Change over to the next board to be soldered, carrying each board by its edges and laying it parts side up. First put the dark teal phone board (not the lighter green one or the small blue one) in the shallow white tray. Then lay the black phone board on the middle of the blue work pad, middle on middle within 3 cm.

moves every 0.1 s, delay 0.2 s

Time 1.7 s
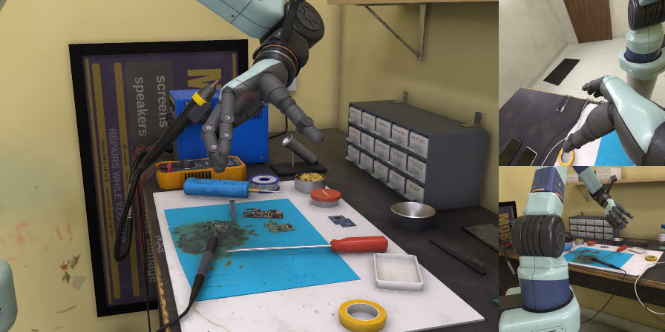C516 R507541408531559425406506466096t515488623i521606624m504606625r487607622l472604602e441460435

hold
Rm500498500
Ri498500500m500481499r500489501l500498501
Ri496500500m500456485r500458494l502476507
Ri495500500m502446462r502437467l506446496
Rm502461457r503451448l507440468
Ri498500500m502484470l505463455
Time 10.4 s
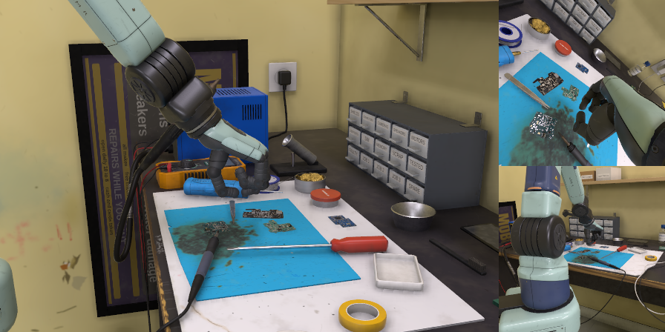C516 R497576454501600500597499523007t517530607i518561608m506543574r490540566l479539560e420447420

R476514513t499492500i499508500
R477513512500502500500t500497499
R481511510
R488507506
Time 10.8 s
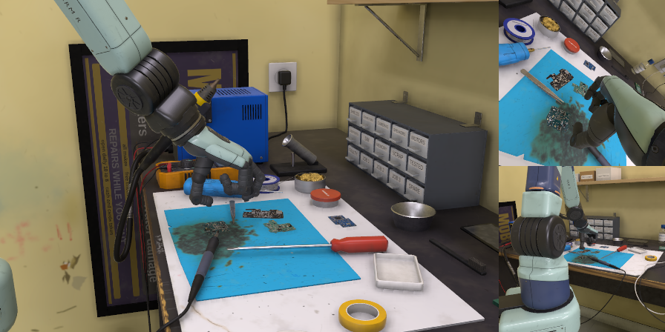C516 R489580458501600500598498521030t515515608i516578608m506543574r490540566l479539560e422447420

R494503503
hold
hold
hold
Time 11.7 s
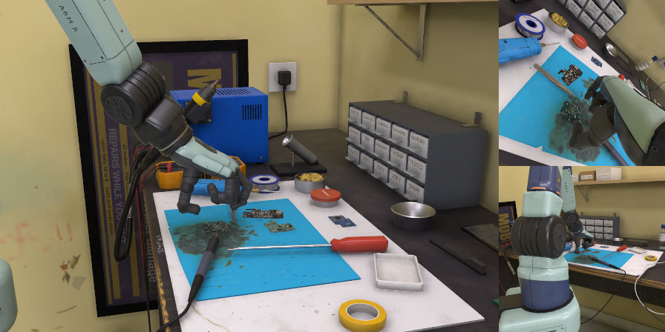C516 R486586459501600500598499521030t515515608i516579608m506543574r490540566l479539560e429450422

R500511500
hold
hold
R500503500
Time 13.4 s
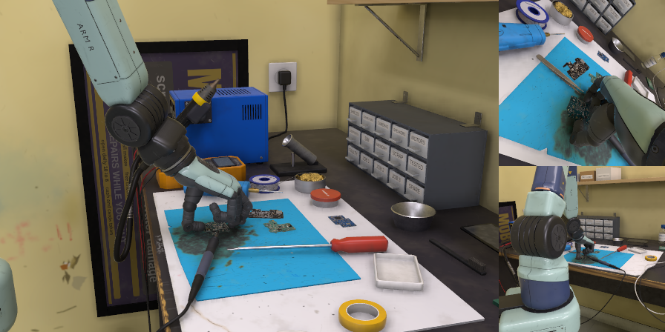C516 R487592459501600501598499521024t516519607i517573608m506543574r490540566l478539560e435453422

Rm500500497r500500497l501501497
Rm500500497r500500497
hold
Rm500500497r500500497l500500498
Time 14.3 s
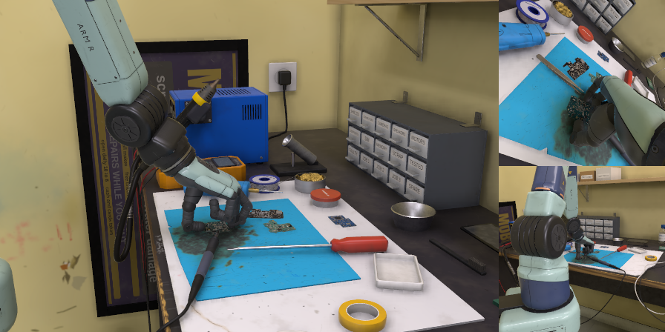C516 R487591459501600500598499521023t516520607i517573608m506543566r490541559l479540553e434452422

R500489500
R500490500
R500493500
hold
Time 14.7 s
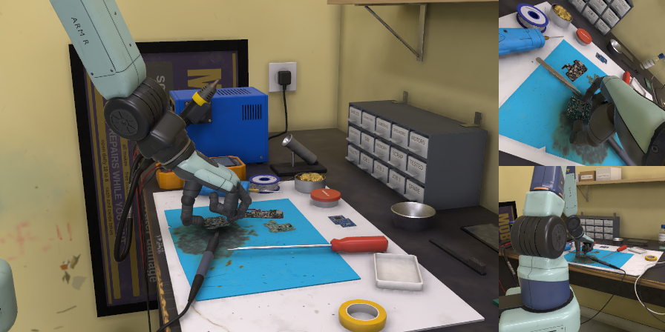C516 R487588459501600500598499521024t516520607i517573608m506544564r490542558l478541552e430450422

hold
hold
R504491498500498500500
R508481495499495500500
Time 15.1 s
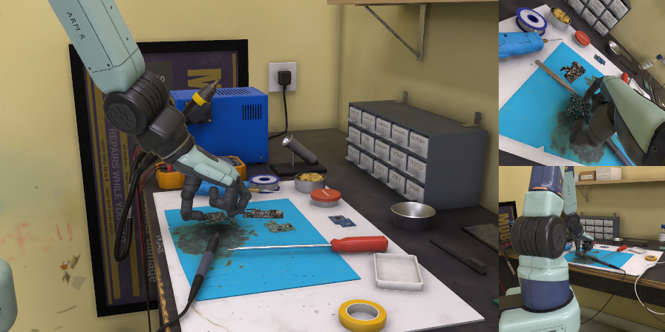C516 R487587459500600500598499521024t516520607i517573608m506544564r490542558l478541552e429450422

R518473489498490500500
R526473485497485500500
R533478480496480500500
R537484478495476501500
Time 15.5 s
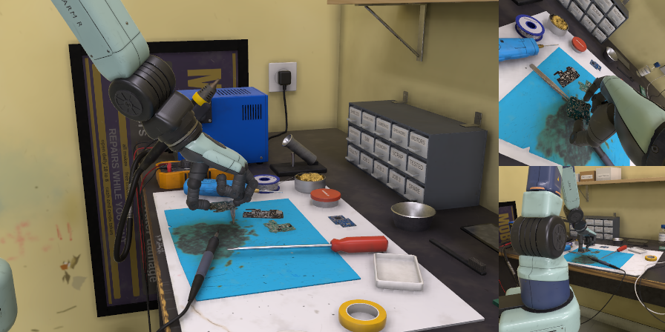C516 R492579456501600498595500532024t516520607i517573608m506544564r490542558l478541552e422447419

R540490476495475501500
R541493475495475499500e526508474
R542494473497477496500
R543496473499478493500
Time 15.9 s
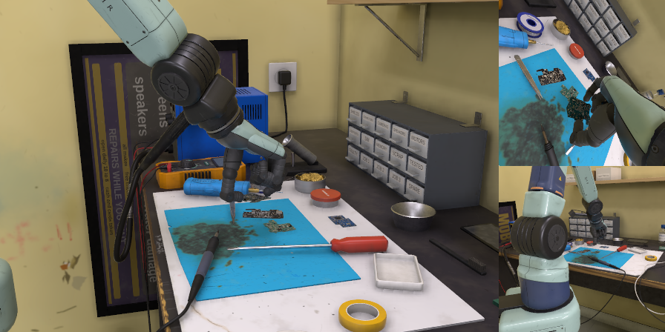C516 R506574447502600492581504559024t516520607i517573608m506544564r490542558l478541552e428448411

R543499472501480490500
R543502472503481487500
R544504470504483486500
R546506469505485487500
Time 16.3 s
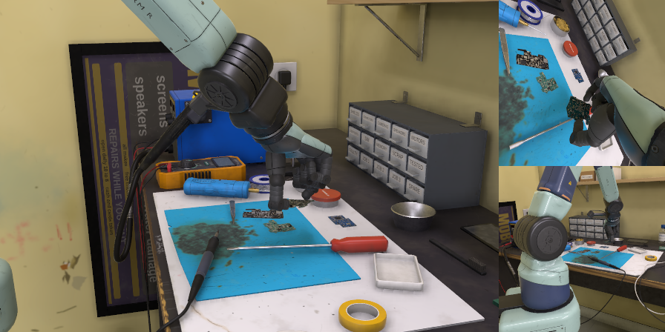C516 R522574437515599494562496578024t516520607i517573608m506544564r490542558l478541552e439454393

R548509470504486495500
R548512471502486503500
R545514475499486511500
R539514477497488516500e543530526
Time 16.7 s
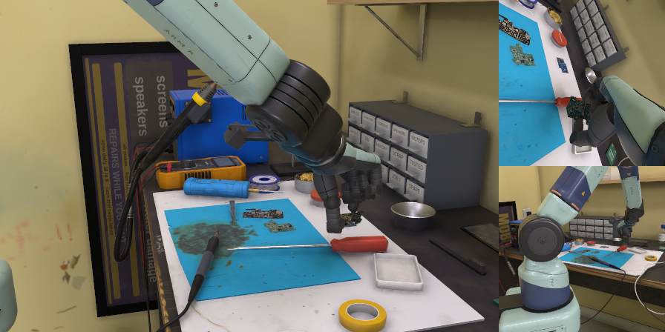C516 R540577427523597502545487588024t516520607i517573608m506544564r490542558l478541552e450466379

R530512483497491517500e538529525
R521509488497494514500
R511505493498497508500
hold
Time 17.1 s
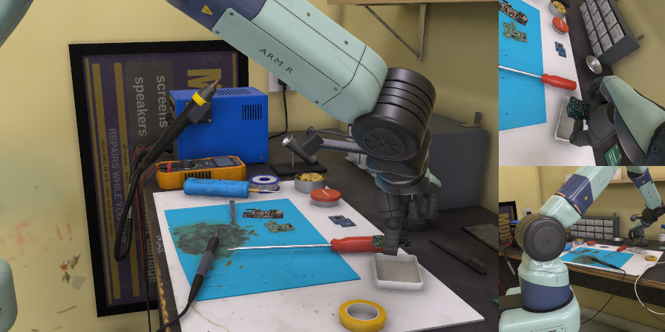C516 R551581420504600501535498594024t516520607i517573608m506544564r490542558l478541552e464477387

hold
hold
R499509499500501501500
R498517498
R498520498500501501500
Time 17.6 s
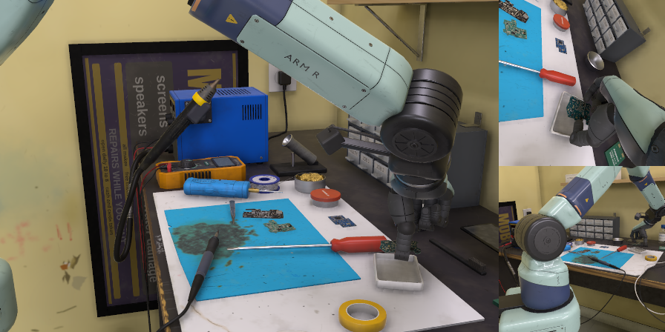C516 R552582419501600500534500594024t516520607i517573608m506544564r490542558l478541552e466479388

R499516499500501500500
R500511500
R500509500
hold
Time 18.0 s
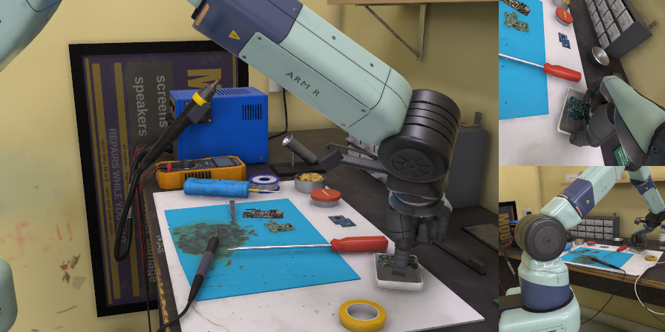C516 R552588419500600500536500593024t516520607i517573608m506544564r490542558l478541552e468482387

hold
hold
Ri500496499
Rt500501500i500499500
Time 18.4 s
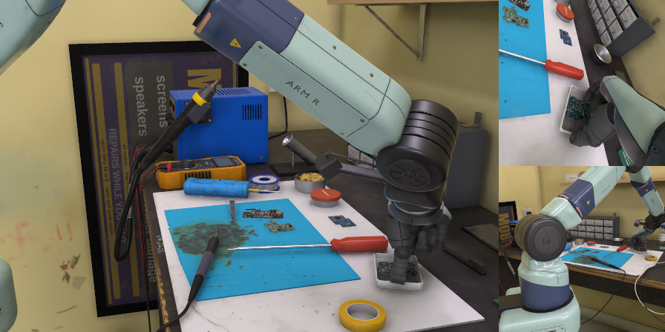C516 R551590419500600500536500593024t516520607i517573608m506544564r490542558l478541552e468482386

Rt500499500i500501500
Rt498497500i500503500
Rt498496501i500504500
hold
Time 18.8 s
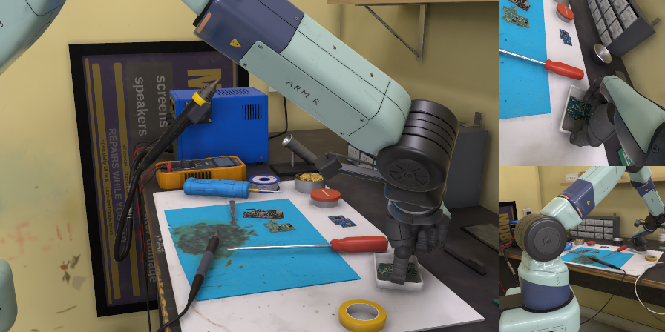C516 R551590419500600500536500593024t516520606i517573608m506544564r490542558l478541552e468482386

hold
Rt501498500i500501500
R500500500
R500495500i500501500
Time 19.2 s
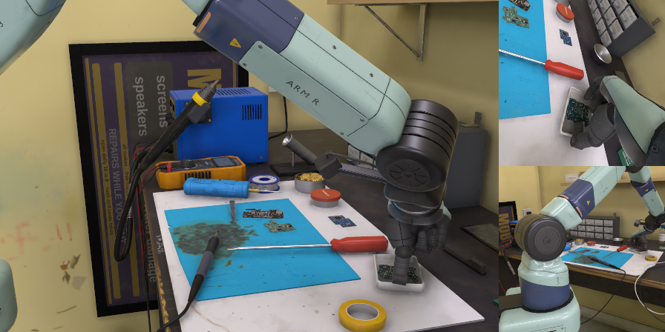C516 R551590419500600500536500593029t515517607i517577608m506544564r490542558l478541552e468482386

R499487501500500498500t501497501i499503500
R497476504500500495500t500499500i499502500m500500502r500500502l500500502
R492468508501499492500m500499506r500499504
R482465519502498488500t500501500m500499507l501497503
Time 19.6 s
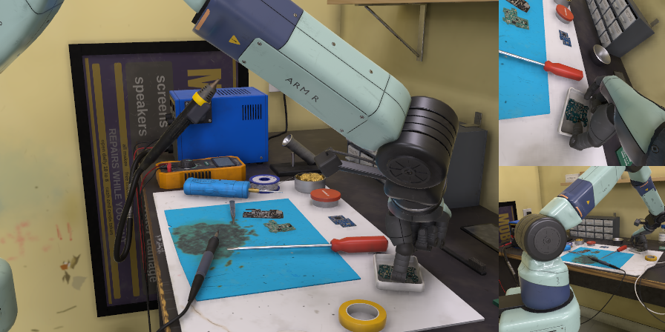C516 R551587419501600500536500593033t516514608i516579608m506544564r490542558l478541552e466479386

R472467531504496484500m500500506r500500504l501498503
R463474542504494482500m500500504r500501503l501499503
R459482547504493483500r500500502l500500502e468477484
R456489551503492486500r500500502l500500502e476485487
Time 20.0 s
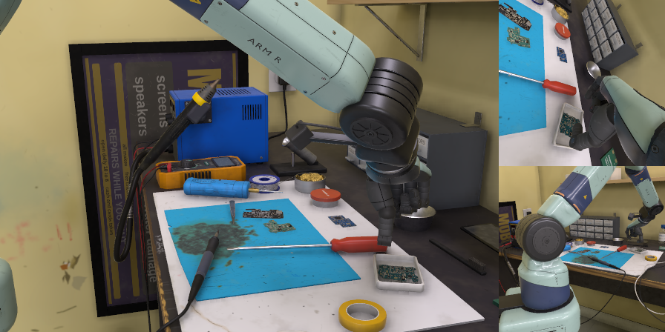C516 R545575427518598503532491594032t516515608i516579608m506544572r490541563l479539556e454468383

R456494553503492491500l500500502e484490492
R456499554501492497500r500500502
R458503554499492503500r500499501
R459508553497491510500
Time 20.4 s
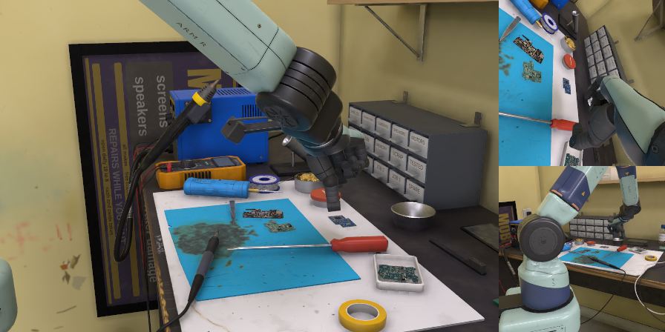C516 R530571446533594509521483596031t516515608i516579608m506543574r490541565l479539559e447463380

R462512551495491515500
R466517547494492517500
R472520540493494517500
R479521530494495515500
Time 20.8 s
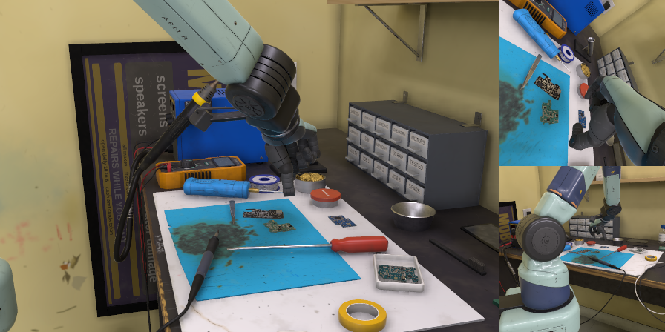C516 R514574465520598508512490599031t516515608i516579608m506543574r490540566l479539559e449461395

R486518521495496512500
R493512511497498507500
hold
hold
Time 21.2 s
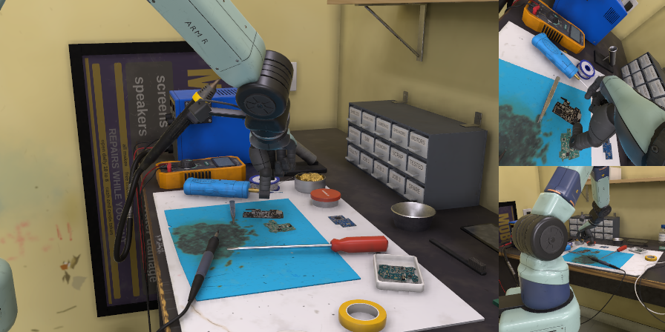C516 R506581475502600502507498600031t516515608i516579608m506543574r490540566l479539559e454463406

R500500500500500500500
hold
R500501500
R500509500
R500518499500499500500
R500523499
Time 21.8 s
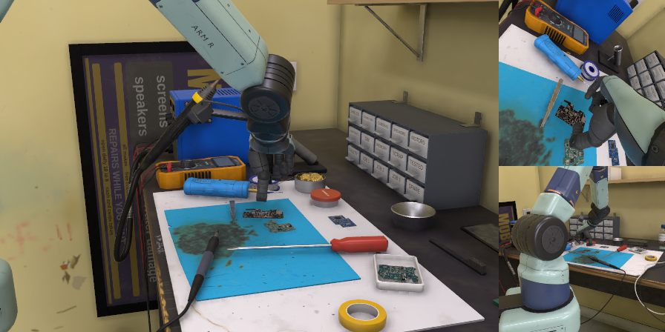C516 R506582476500600501506499600031t516515608i516579608m506543574r490540566l479539559e454464407

R500521500e513512500
R500516500e510509501
R500511500e506506501
Re503503500
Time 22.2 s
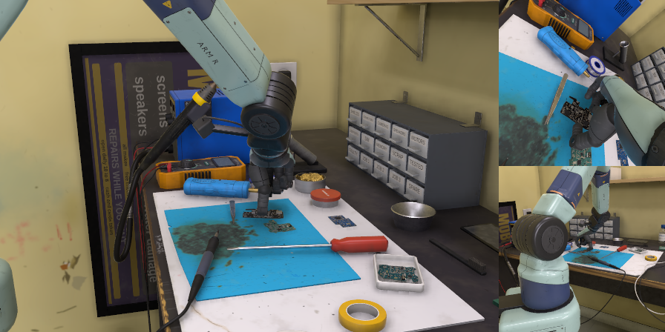C516 R506590476500600501506499600031t516515608i516579608m506543574r490540566l479539559e459468406

hold
hold
hold
Rt500505499i500495500
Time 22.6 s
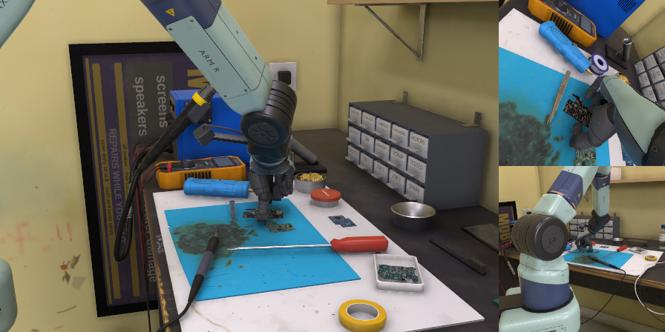C516 R506591476500600501506499600031t516515607i516579608m506543574r490540566l479539559e459469407

hold
hold
Rt501504500i501495500
Ri501495500
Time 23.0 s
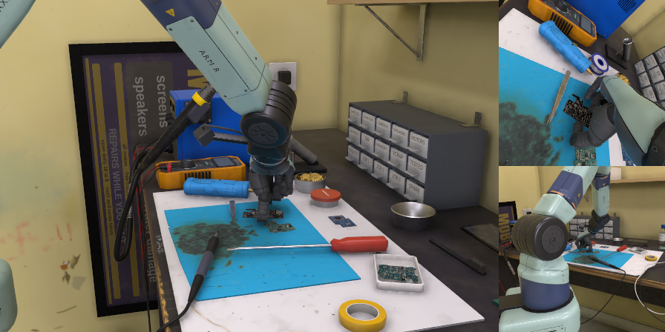C516 R506591476500600501506499600026t516519606i516576608m506543574r490540566l479539559e460469406

Ri501495500
Rt500502500i500495500
Rt499498500i500499500
Rt500501499i501497499m500500499r500500498l500500499
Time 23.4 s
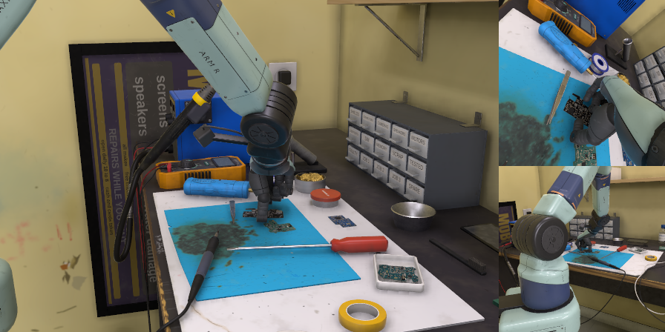C516 R506592476500600501506499600021t517522607i517573608m506543574r490540566l479539559e460469406

Ri501496499m500500497r500500497l501500497
Rt500503499i500495499r500500497
R500499500i500495499m500500497r500500497l501501497
R500497500m500500497r500500497
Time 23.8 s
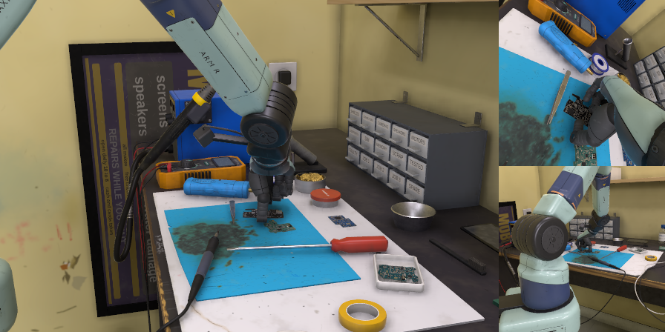C516 R506592476500600501506499600022t517521606i517572607m506543572r490540564l479539557e460469406

R500494500m500500497r500500497l500500498
R500491500m500500497r500501497l500500498
R500490499
R499486497m500500497l500501499
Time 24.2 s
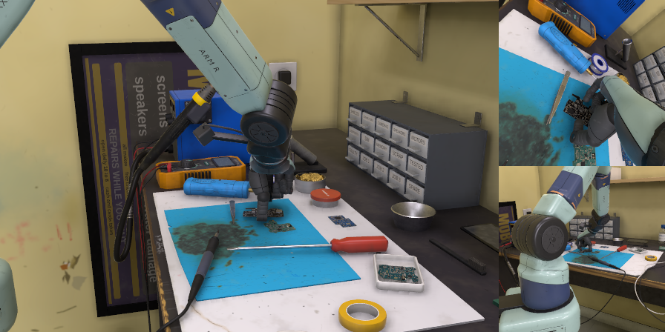C516 R506590476500600501506499600021t517521607i517572608m506543568r490540560l479540554e459468406

R498482493
R495481483m500501498r500501499l500501499
R491486469500500501500
R487493458
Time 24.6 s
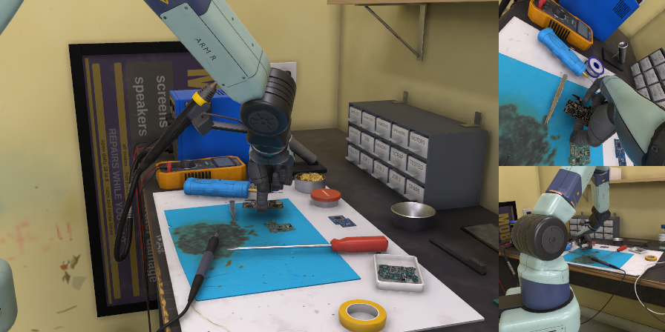C516 R506585474500600501506499600022t517521607i517572608m506544565r490541558l478541553e454464405

R486500453
R487505457e488493480
R490508465
R493508477
